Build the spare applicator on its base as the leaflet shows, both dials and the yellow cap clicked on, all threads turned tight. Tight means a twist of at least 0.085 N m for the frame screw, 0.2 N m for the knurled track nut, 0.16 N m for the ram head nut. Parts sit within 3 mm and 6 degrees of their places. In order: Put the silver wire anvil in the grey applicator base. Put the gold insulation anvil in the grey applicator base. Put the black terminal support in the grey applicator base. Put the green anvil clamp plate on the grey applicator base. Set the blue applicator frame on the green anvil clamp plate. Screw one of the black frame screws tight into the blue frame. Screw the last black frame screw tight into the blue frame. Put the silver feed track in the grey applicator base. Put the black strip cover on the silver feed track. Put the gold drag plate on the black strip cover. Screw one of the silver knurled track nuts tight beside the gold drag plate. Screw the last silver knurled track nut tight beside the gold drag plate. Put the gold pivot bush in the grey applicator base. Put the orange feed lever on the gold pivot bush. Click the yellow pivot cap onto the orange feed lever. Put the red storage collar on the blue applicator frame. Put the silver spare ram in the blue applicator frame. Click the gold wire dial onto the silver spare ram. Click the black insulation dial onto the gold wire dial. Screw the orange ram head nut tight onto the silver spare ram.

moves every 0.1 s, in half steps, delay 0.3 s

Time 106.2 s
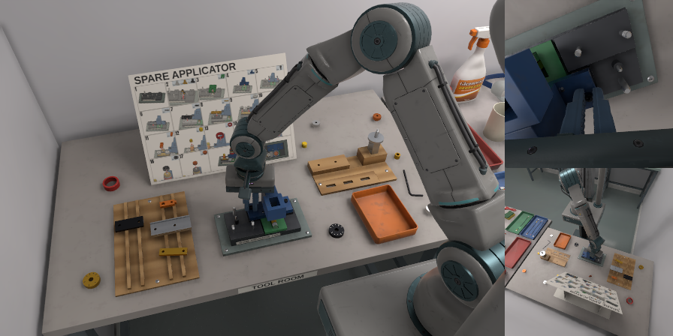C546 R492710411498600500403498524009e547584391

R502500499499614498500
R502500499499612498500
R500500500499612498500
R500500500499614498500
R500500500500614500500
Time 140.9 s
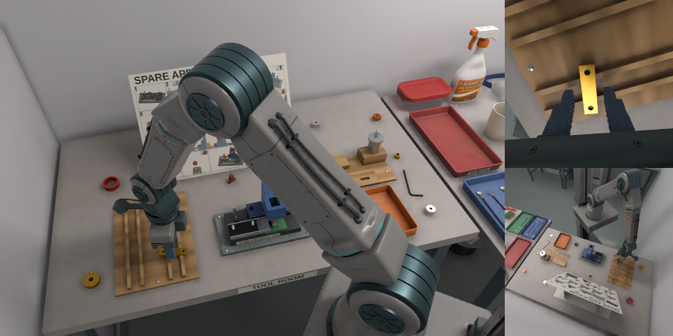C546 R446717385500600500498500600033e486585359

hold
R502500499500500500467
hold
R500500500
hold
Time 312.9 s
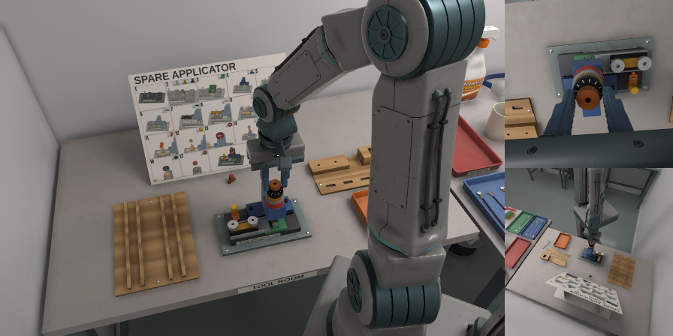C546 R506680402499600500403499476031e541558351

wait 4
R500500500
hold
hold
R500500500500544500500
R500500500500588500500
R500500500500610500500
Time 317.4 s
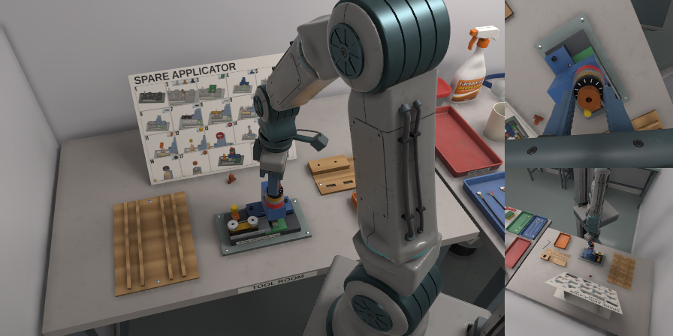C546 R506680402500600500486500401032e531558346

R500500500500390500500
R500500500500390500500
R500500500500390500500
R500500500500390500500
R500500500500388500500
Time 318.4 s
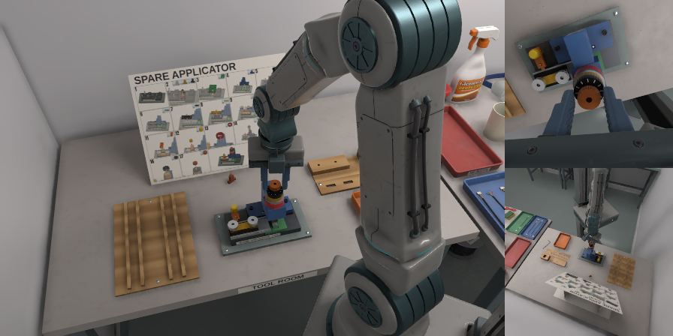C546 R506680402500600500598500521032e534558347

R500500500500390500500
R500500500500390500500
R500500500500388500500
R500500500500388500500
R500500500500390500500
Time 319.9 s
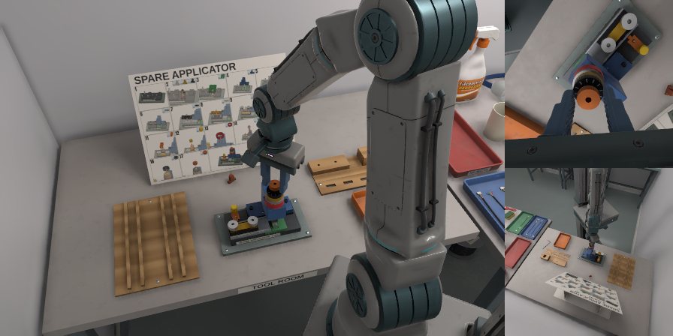C546 R506680402500600500414500552032e539558350

hold
hold
hold
R500500500500546500500
R500500500500590500500
R500500500500612500500
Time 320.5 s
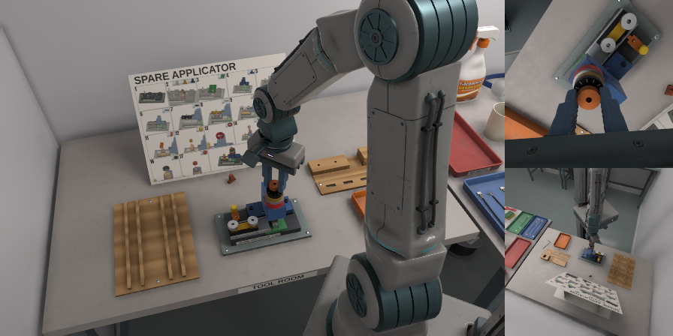C546 R506680402499600500415500552025e539558350

R500500500500614500500
R500500500500614500500
R500500500500614500500
R500500500500614500500
R500500500500614500500
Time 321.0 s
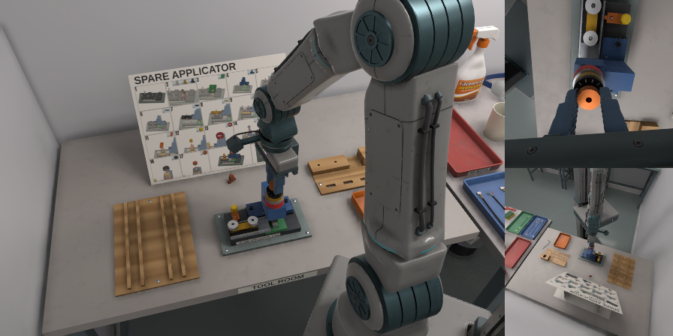C546 R506680402499600500480500598025e537558349

R500500500500614500500
R500500500500614500500
R500500500500614500500
R500500500500614500500
R500500500500614500500
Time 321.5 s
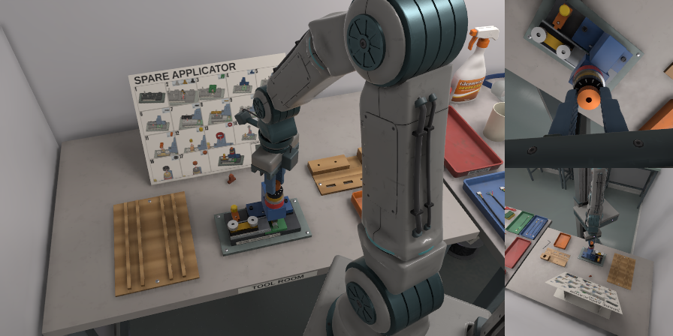C546 R506680402500600500573500569025e535558348

R500500500500614500500
R500500500500614500500
R500500500500612500500e500500500
R500500500500612500500
R500500500501614502500
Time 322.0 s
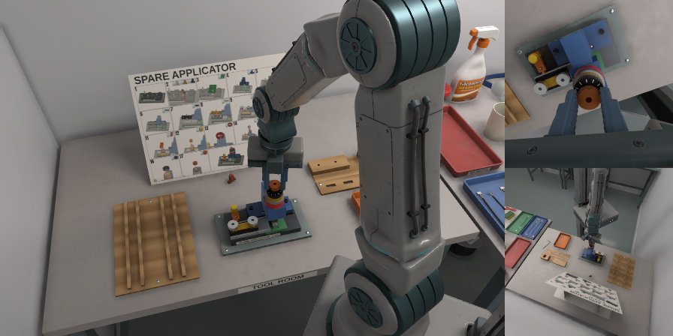C546 R506680402500600500596500474025e533558347

R500500500500614500500
R500500500500614500500
R500500500500614500500
R500500500500614500500
R500500500500614500500
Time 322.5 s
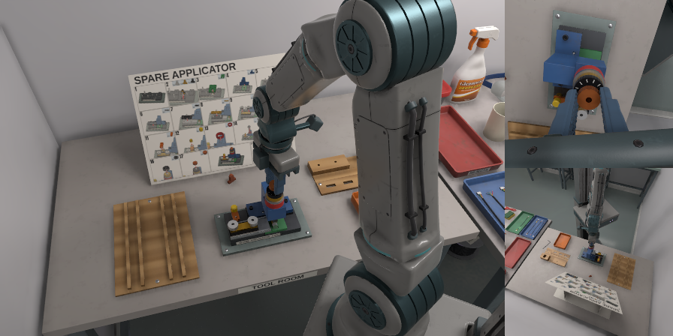C546 R506680402500600500529500404025e532558346

R500500500500608500500
R500500500500582500500
R500500500500554500500
R500500500500538500500
R500500500500534500500
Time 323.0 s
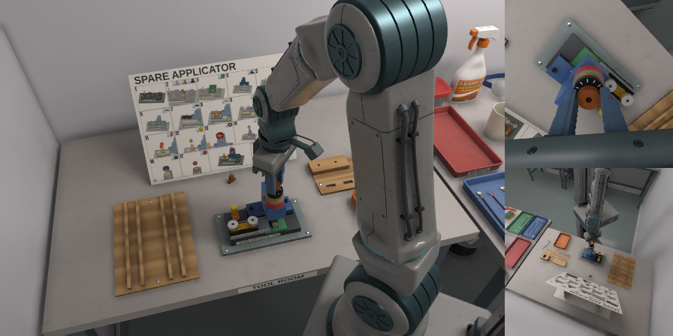C546 R506680402500600500436500423025e529558345

R500500500500532500500
R500500500500532500500
R500500500500528500500e482502489
R500500500500516500500
hold
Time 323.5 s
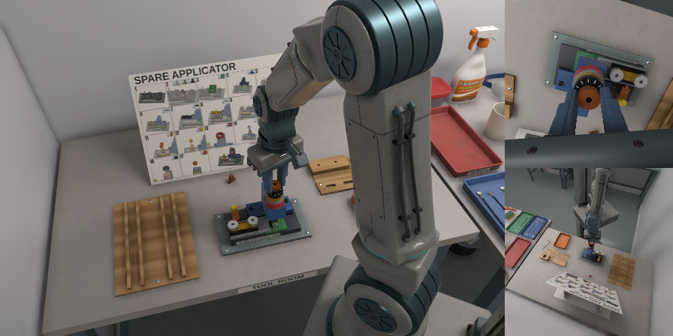C546 R506680402500600500414500449025e529558345

hold
R500500500500500500510
R500500500500500500508
hold
hold
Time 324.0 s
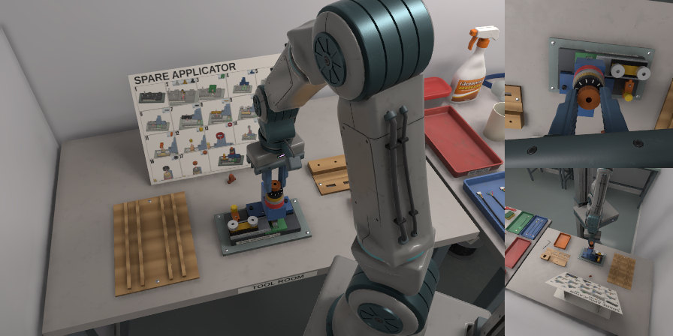C546 R506680402500600500409500458025e526559344

R500500500500498500500
R500500500500464500500
R500500500500420500500
R500500500500394500500
R500500500500388500500
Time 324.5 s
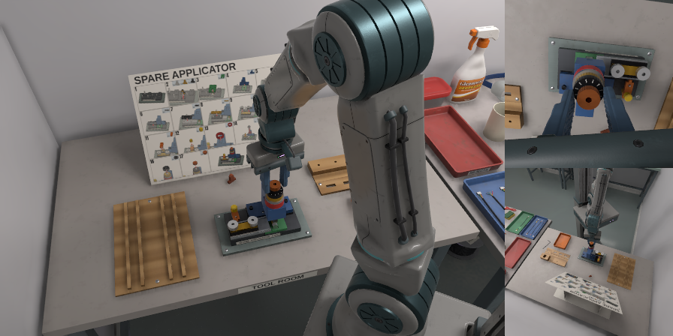C546 R506680402500600500413500450033e527559344

R500498500500386500500
R500498500500386500500
R500500500500386500500
R500500500500386500500
R500500500500386500500
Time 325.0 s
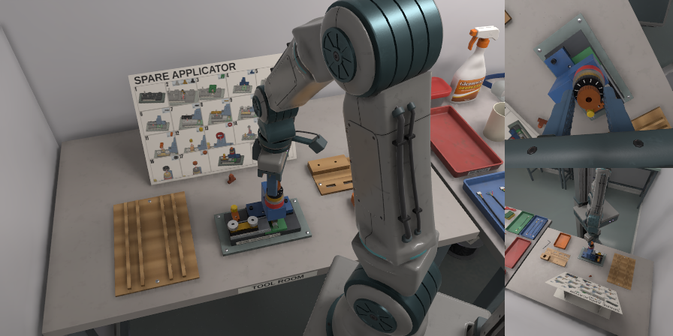C546 R506680402500600500494500400033e529558345

R500500500500386500500
R500500500500386500500
R500500500500386500500
R502500499500388500500
R500500500500388500500
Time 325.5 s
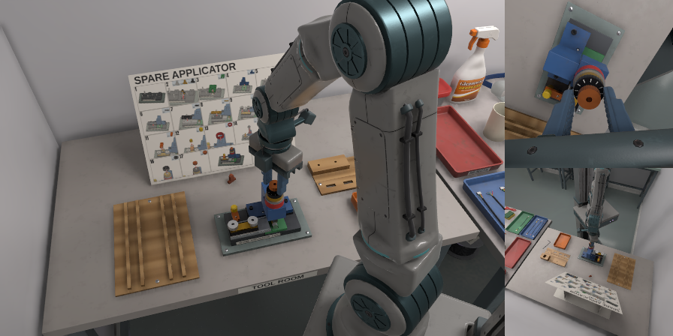C546 R506680402500600501582500443033e531558346

R500500500500386500500
R500500500499386498500
R500500500499386498500
R500500500500386500500
R500500500500386500500
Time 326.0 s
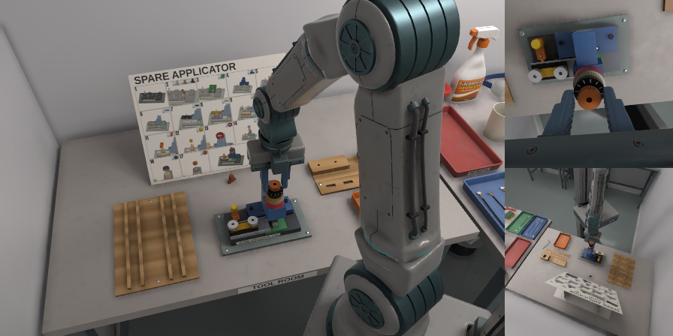C546 R506680402500600501592500540033e533558347

R500500500500386500500
R500500500500386500500
R501500502500386500500
R500500500500388500500
R500500500500388500500
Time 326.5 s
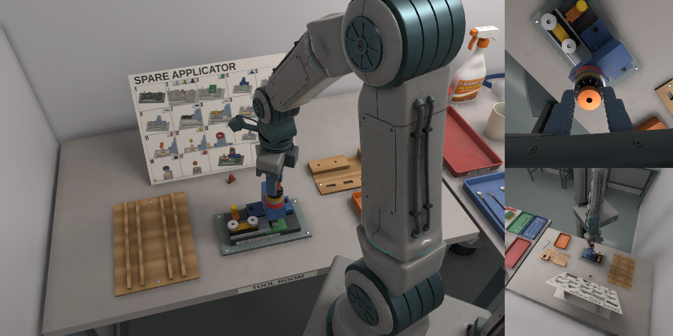C546 R506680402500600500514500599033e535558348

R500500500500386500500
R502500499500388500500
R500500500500422500500
hold
R500500500500494500500
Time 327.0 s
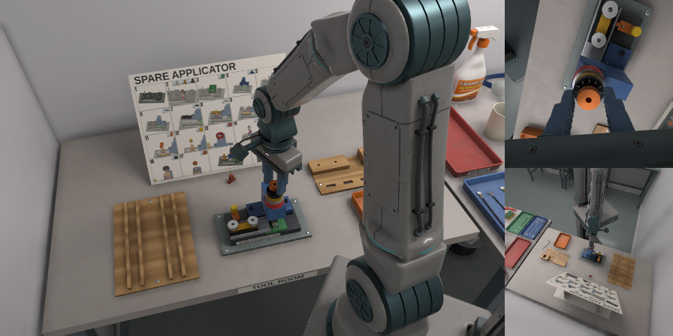C546 R506680402499600500423500564033e537558349

R500500500500500500467
hold
hold
hold
hold
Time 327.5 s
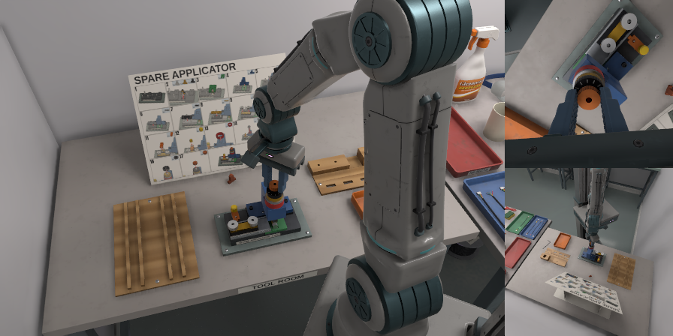C546 R506680402500600500415500552025e537558349

hold
R500500500500546500500
R500500500500590500500
R500500500500612500500
R500500500500612500500
R500500500500614500500
R500500500500614500500
R500500500500614500500
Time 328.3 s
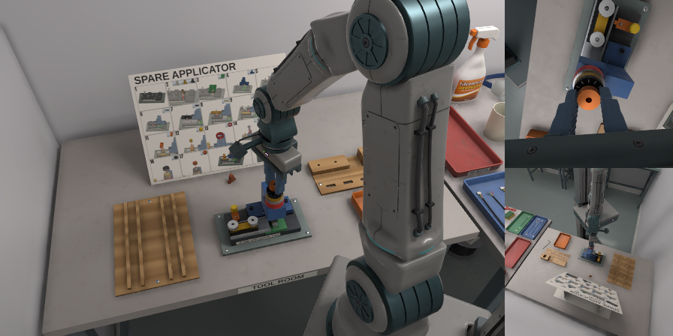C546 R506680402500600500460500592025e536558348

R500500500500614500500
R500500500500614500500
R500500500500614500500
R500500500500614500500
R500500500500614500500
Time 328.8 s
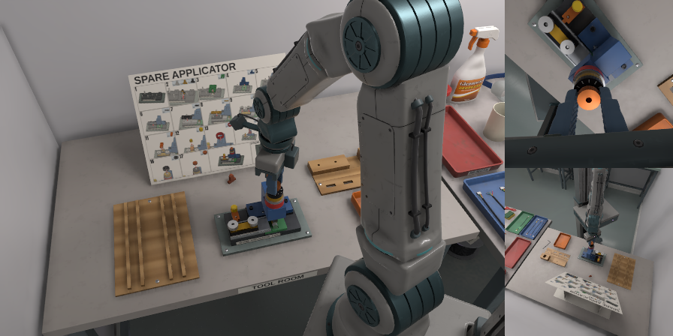C546 R506680402500600500557500582025e534558347

R500500500500614500500
R500500500500614500500
R500500500500614500500
R500500500500614500500
R500500500500614500500
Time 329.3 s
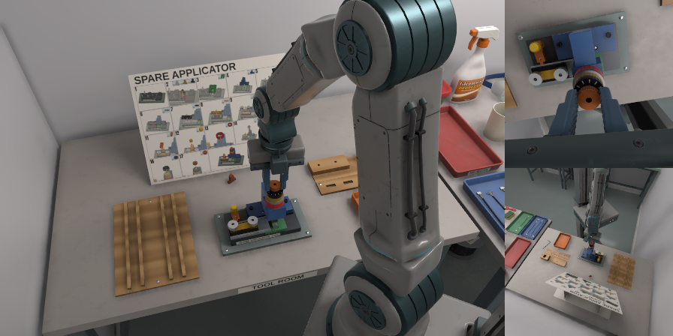C546 R506680402500600500600500494025e532558346

R500500500500614500500
R500500500500614500500
R500500500500612500500
R500500500500614500500
R500500500500614500500
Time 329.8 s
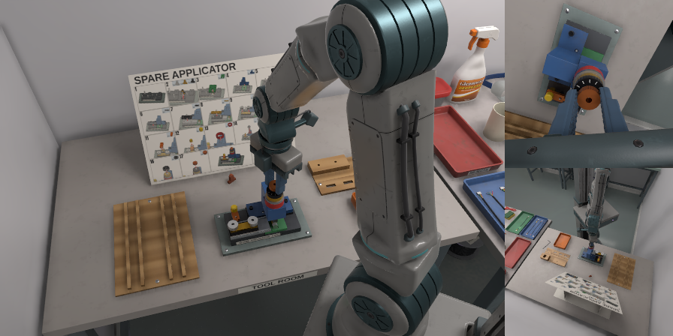C546 R506680402500600500547500412025e529558345

R500500500500614500500e496500498
R500500500500614500500
R500500500500614500500
R500500500500606500500
R500500500500568500500
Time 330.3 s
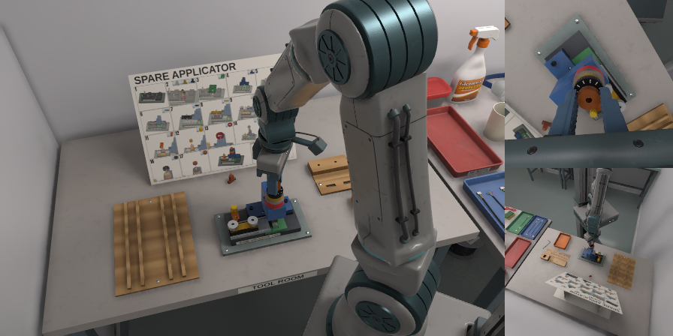C546 R506680402500600500441500419025e527559344

hold
R500500500500504500500
hold
hold
R500500500500500500510
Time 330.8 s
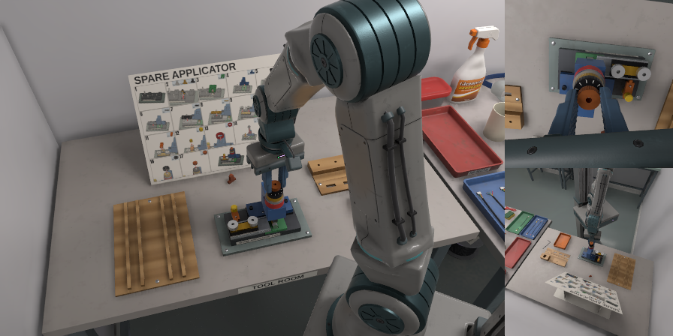C546 R506680402500600500409500458025e526559344

R500500500500500500508
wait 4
R500500500500492500500
R500500500500456500500
R500500500500414500500
R500500500500392500500
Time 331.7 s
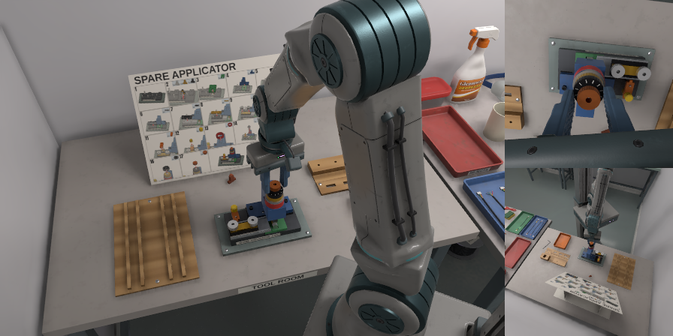C546 R506680402500600500410500456033e526559344

R500500500500386500500
R500500500500386500500
R500498500500386500500
R500498500500386500500
R500500500498386501500
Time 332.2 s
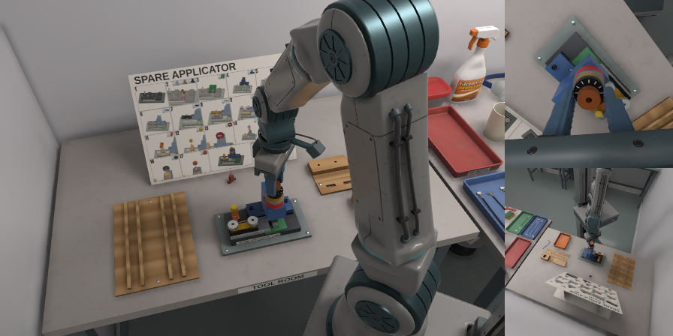C546 R506680402500600500478500402033e528559345

R500500500498386501500
R500500500500386500500
R500500500500386500500
R500500500500388500500
R500500500500388500500
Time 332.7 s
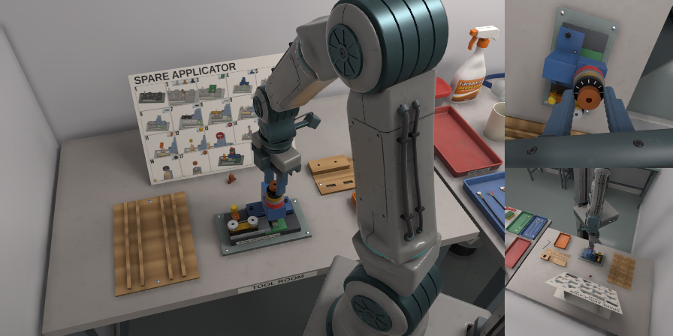C546 R506680402500600500572500430033e531558346

R500500500500386500500
R500500500500386500500
R500500500500386500500
R500500500500386500500
R500500500500386500500
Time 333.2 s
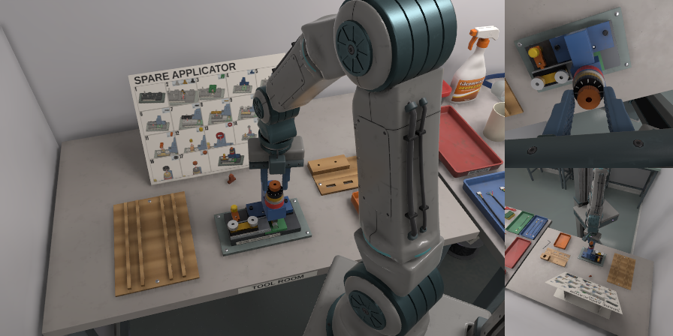C546 R506680402500600500597500525033e533558347

R500500500500386500500
R500500500500386500500
R500500500500386500500
R500500500500388500500
R500500500500388500500
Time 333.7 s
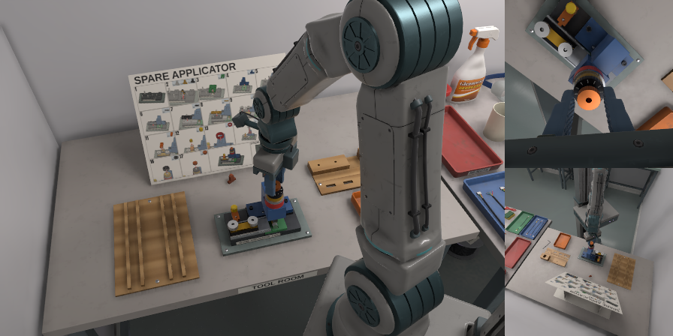C546 R506680402499600500520500598033e535558348

R500500500500386500500
R500500500500386500500
R500500500500394500500
R500500500500432500500
R500500500500472500500
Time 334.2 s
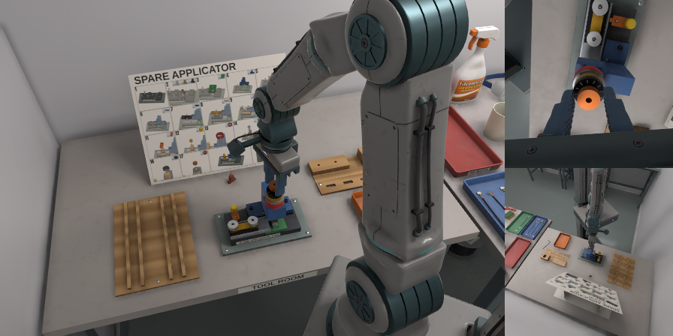C546 R506680402500600500434500575033e536558349

hold
R500500500500500500467
hold
hold
hold
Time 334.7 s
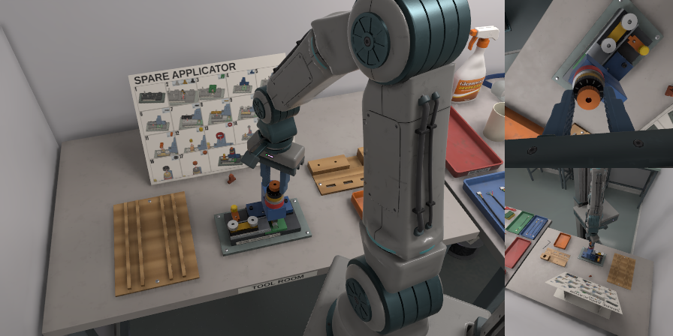C546 R506680402500600500414500552025e537558349

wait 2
R500500500500546500500
R500500500500592500500
R500500500500612500500
R500500500500612500500
R500500500500614500500
R500500500500614500500
